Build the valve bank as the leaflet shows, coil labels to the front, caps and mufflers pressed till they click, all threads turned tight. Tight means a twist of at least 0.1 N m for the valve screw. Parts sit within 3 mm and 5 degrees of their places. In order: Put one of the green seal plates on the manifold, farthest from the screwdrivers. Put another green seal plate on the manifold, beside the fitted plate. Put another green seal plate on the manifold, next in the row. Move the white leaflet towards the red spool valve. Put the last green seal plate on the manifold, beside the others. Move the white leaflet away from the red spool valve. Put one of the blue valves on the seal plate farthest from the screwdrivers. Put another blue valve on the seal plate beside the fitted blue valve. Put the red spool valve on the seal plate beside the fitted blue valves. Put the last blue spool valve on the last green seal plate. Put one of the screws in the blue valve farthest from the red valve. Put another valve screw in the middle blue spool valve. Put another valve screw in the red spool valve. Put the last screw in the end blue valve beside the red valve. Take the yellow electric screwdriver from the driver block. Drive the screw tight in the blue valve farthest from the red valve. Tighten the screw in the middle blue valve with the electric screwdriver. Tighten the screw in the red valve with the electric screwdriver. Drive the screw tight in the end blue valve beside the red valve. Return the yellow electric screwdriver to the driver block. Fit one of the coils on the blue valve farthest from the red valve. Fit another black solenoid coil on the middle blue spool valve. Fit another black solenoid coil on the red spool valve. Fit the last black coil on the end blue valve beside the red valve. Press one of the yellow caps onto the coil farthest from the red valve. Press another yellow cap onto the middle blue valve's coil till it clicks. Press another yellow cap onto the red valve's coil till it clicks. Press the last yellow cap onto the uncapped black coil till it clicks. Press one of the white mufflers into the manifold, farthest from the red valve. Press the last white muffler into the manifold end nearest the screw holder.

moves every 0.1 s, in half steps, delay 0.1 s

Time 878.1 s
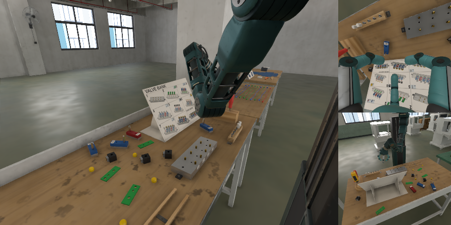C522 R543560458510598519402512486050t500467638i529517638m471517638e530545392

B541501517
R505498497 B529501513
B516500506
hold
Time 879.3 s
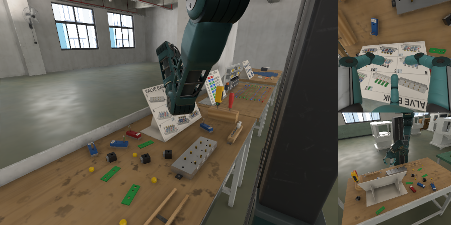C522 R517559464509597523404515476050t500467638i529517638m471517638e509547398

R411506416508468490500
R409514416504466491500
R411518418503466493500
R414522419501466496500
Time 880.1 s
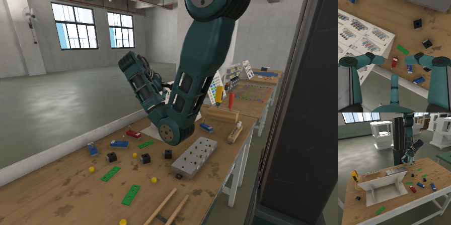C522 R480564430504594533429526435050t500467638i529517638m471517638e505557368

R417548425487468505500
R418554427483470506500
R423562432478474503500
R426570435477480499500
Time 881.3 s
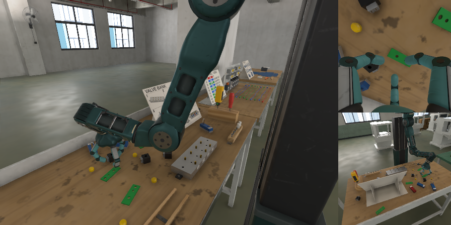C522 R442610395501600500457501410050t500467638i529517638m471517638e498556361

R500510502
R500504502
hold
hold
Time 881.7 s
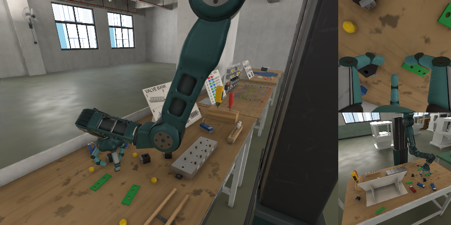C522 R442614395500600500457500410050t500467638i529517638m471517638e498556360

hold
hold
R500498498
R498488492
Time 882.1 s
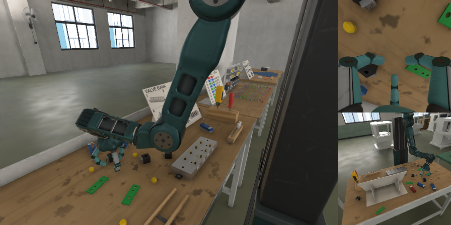C522 R442613395500600500457500410050t500467638i529517638m471517638e498556360

R494480481
R484480458500500498500
R476486442
R480502449
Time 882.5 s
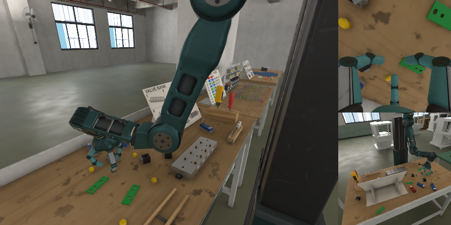C522 R440610389500600500457501410050t500467638i529517638m471517638e497556359

R489516468
R495518487
R500514498
R500508502
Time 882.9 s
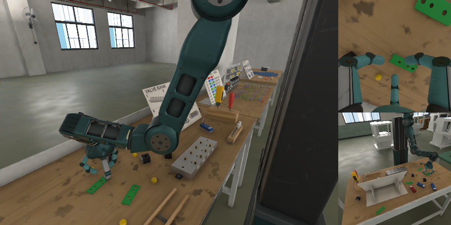C522 R438612382501600500457501410050t500467638i529517638m471517638e495556357

R500502500
hold
hold
hold
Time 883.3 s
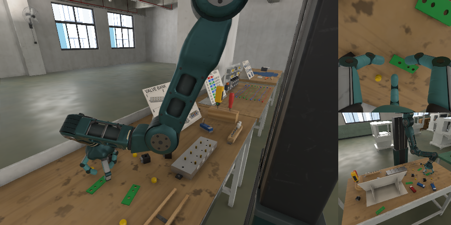C522 R438613383501600500457500410050t500467638i529517638m471517638e495556357

hold
R499504494
R495508489
R493512487
R493518487498500502500
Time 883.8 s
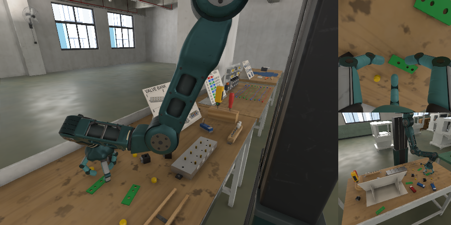C522 R437614381501600500456500410050t500467638i529517638m471517638e495556357

R494522493
R500524498
R500518500
R500514500
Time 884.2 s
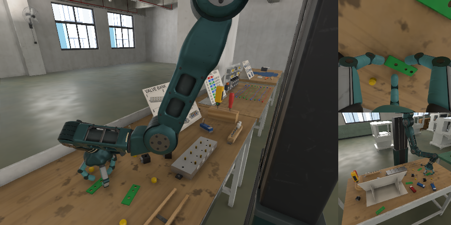C522 R436618380500600500456499410050t500467638i529517638m471517638e494555357

hold
hold
hold
R500500500
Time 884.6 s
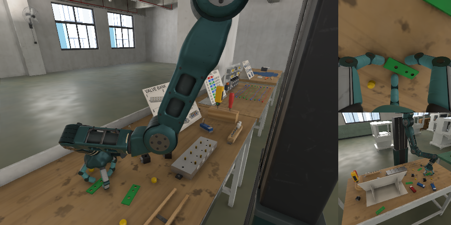C522 R436620380499600500456499410050t500467638i529517638m471517638e494555357

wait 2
Rt500505499i496498499m504498499
hold
Rt500504499i496498499
Ri496498499m504498499
Ri495497499m505497499
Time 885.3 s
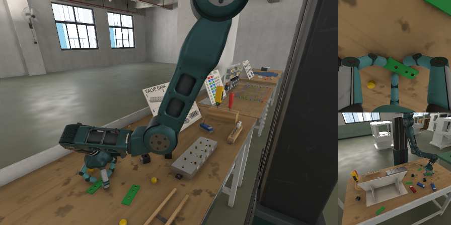C522 R436620380500600500456499410041t500472637i525515637m475515637e494555357

Rt500506500i495497500
Rt500505500i496497500m504497500
Rt500499500i499500500m501500500
Rt500499499i496498497m504498498
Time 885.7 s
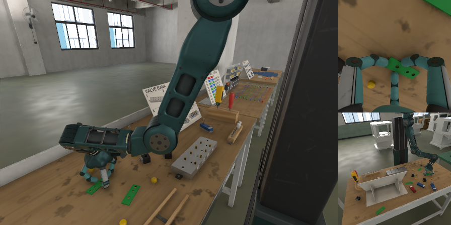C522 R436620380499600500456499410034t500475637i522513638m478513637e494555357

Rt500502498i494497496m506497497
Rt500504497i492495495m508496495
hold
hold
hold
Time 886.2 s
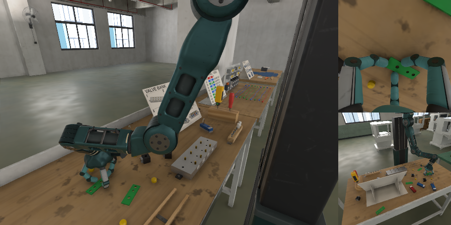C522 R436620380499600500456499410033t500475635i522513637m478513637e494555357

hold
hold
R504478501500506500500
R513456503501516504500
R535448508503534524500
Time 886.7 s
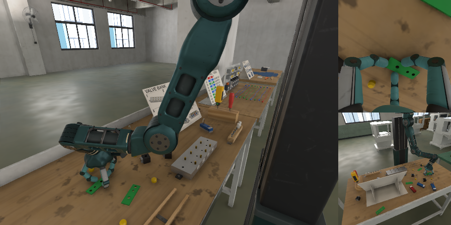C522 R436618380499600499455499411033t500475635i522513637m478513637e494555357

R558452513505554542500
R572458518504568552500
R572468518496576554500t500502500
R566480518489584550500
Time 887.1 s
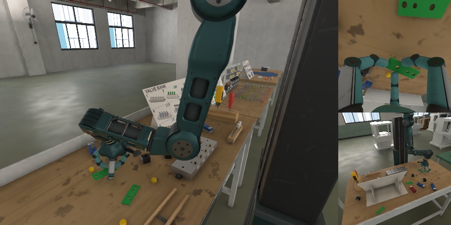C522 R446608383474596507428485432033t500476635i522513637m478513637e513560355

R557486516482586545500
R550490513476586538500t500502499
R546490512471588533500
R544490513468588530500
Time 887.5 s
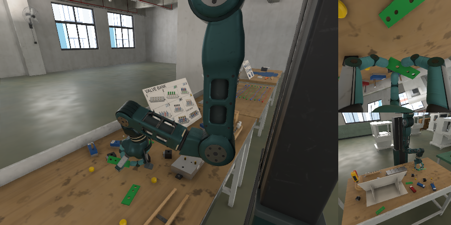C522 R458604386451585521413452489033t500476635i522513637m478513637e532560350

R544492513465588526500
R542494513463588525500
R540494511462586521500
R542494511459588520500
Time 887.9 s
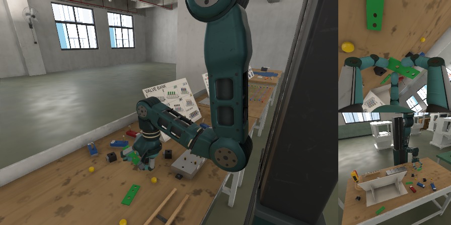C522 R468602389451581533440442555033t500476635i522513637m478513637e538558343

R542494513459588518500
R544496514460588515500
R545496516460590513500
R547496516459590509500
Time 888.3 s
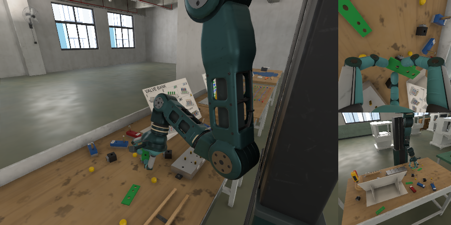C522 R477601392464586536497461592033t500476635i522513637m478513637e536557335

R549496516459588507500
R552496519460588503500
R556498520461590499500
R558500522460590495500
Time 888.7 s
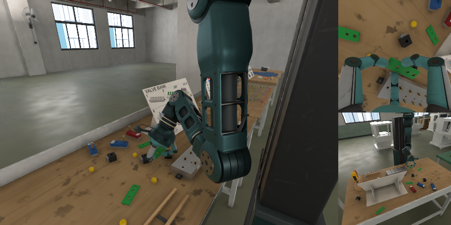C522 R488600395480594527560490580033t500476635i522513637m478513637e529557332

R560502521459590491500m508496496
R560504521465592492500m508496496
R558506520475594491500m508496496
R555508516486596493500m508496496
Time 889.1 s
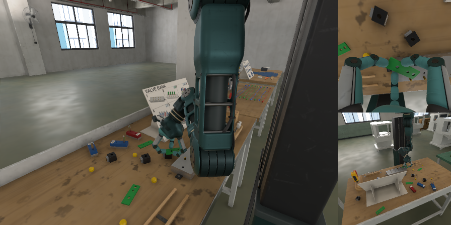C522 R502601400496600505597503525033t500476635i522513637m478513637e523559336

R553510515493596495500
R543516511500582498500m508496496
R530522507502558498500i491496495
R517524504502534498500i491496495
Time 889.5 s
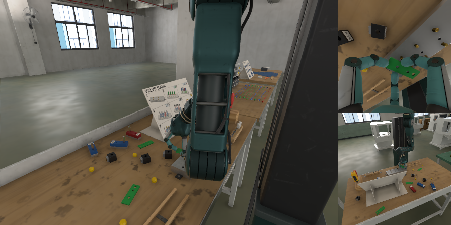C522 R513603403499600499591500458033t500476635i522513637m478513637e519557332

R507522503m508496495
R500514500502502498500m508496495
R500506498i491496494m508496495
Ri491496494m508496495
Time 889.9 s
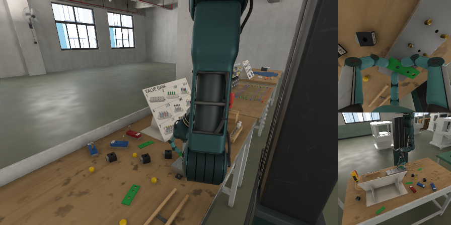C522 R515607403500600499583500445033t500476635i522513637m478513637e518557329

Ri491496495m508496496
Ri492496495m508496496
Ri491496495m508496495
Ri491496495m508496495
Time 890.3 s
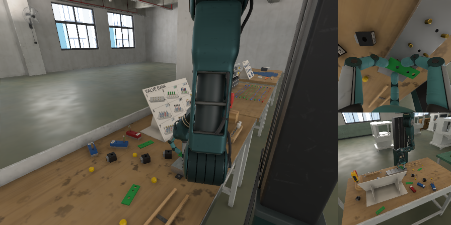C522 R515608403500600500583500445033t500476635i522513637m478513637e518557329

Ri491496495m508496495
Ri491496495m508496495
Ri491496495m508497495
Ri491496495m508497495
R500500502498502498500i491496495m508497495
R503502503i491496495m508497496
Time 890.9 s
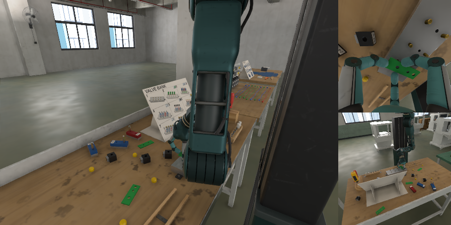C522 R515608403500600499583499445033t500476635i522513637m478513637e518557329

R503506503498502498500i491496495m508497496
R500508502i491496495m508497496
R500510500i491496495m508497496
R500512498i491496495m508497496
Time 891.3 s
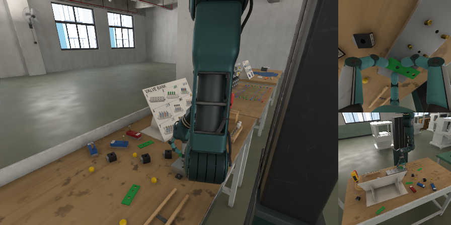C522 R515609404501600498582498443033t500476635i522513637m478513637e518557330

R500512498i491496495m508497496
R500510500i491496495m508497496
R500510500i491497495m508497496
R500510500i491497495m508497496
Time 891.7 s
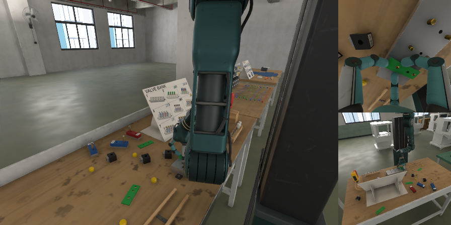C522 R515611404501600498582498444033t500476635i522513637m478513637e518557330

R500508500i491497495m508497496
Ri491497495m508497496
Ri491497495m508497496
Ri491497495m508497496
Ri491497495m508497496
Ri491497495m508497496
Ri492497495m508497496
Rt500501499i496499498m504499498
Rt500499500i501500500m499500500
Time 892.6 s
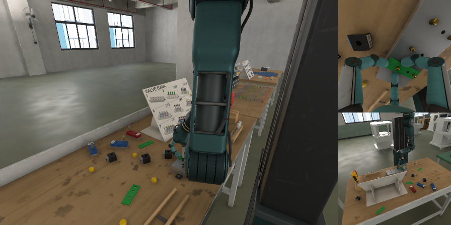C522 R515613404501600498582498444033t500476635i522513637m478513637e518557330

hold
Rt500498500i502501500m498501500
Rt500495500i504502500m496502500
Rt500492502i507504501m494504501
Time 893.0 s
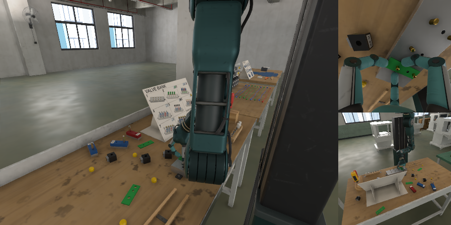C522 R515613404501600498582498444035t500475635i522513637m477513637e518557330

Ri505503501
hold
Rt500499501
hold
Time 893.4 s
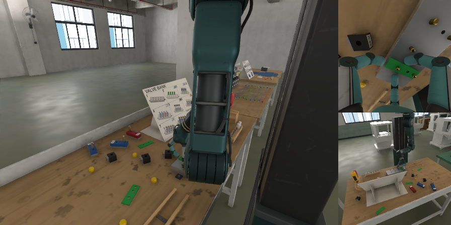C522 R515613404501600498582498444049t500467637i528516638m471516638e518557330

R500484500
R500464498500498500500
R481446482500480500500
R454436461500454502500
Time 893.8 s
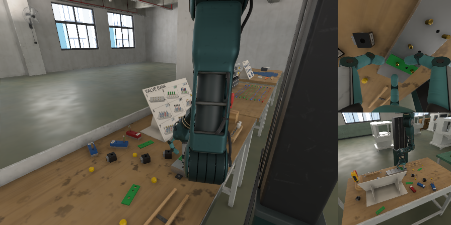C522 R515607403501600498584498445049t500467638i528516638m471517638e518557330

R434444443500432502500
R425462433498418502500
R422478430498410502500
R423490432498408502500
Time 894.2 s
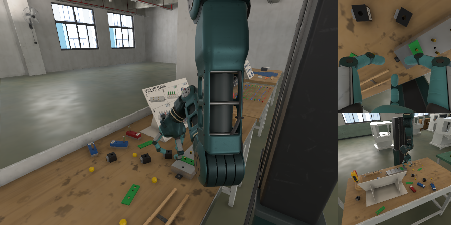C522 R501597391501600499600499494049t500467638i528516638m471517638e524556327

R423498432498406502500
R421504432497406503500
R418512428497408503500
R416520427498412502500
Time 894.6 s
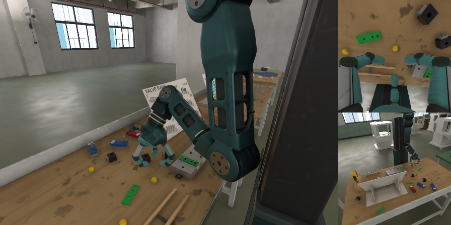C522 R484597376502600500581499559049t500467638i528516638m471517638e535557334

R418534429498418502500
R425548431497428503500
R445556449497450503500
R469556472498474502500
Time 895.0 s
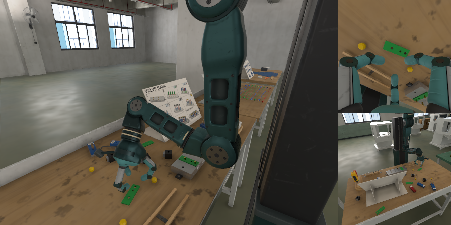C522 R468605361501600501536499593049t500467638i528516638m471517638e533559348

R487544489498490502500
R497528497
R500514500
hold
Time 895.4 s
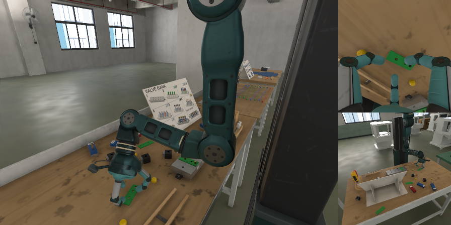C522 R465613359500600500529500596049t500467638i528516638m471517638e531560350

hold
hold
hold
R496510501
R495520503
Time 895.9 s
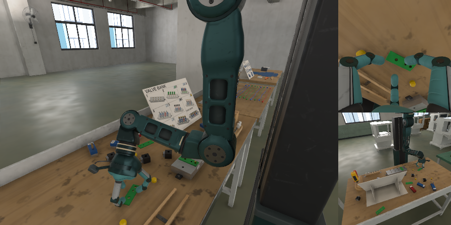C522 R465614359500600500529500596049t500467638i528516638m471517638e531560350

R497526503
R498526500
R500522500
R500514500
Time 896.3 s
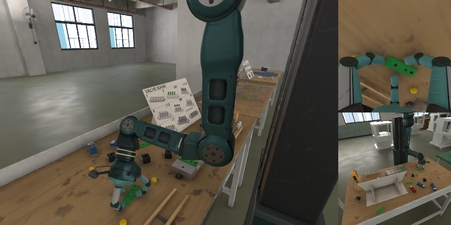C522 R465619359500600500529500596049t500467638i528516638m471517638e530560350

R500508500
hold
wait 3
Rt500505499i496498499m505497499
hold
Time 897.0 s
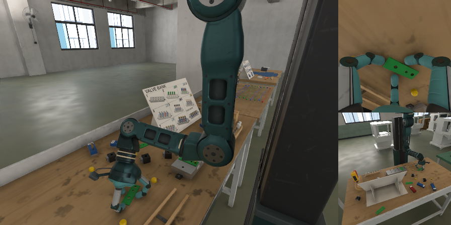C522 R465620360500600500529500596049t500467638i528516637m471517637e530560350

Rm504498499
Rt500503500i495497500m505497500
Rt500507500
Rt500506500i495497500m504497500
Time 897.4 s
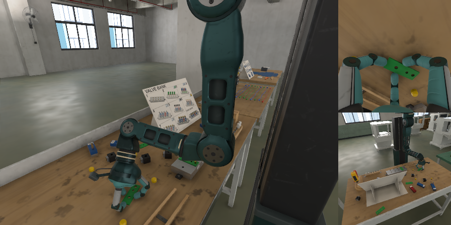C522 R465621360500600500529500596037t500473637i523513637m477513637e530560350

Ri495497500m505497500
Rt500498499i497498498m503498498
Rt500500498i495497496m506497496
Rt500502497i492496494m508495494
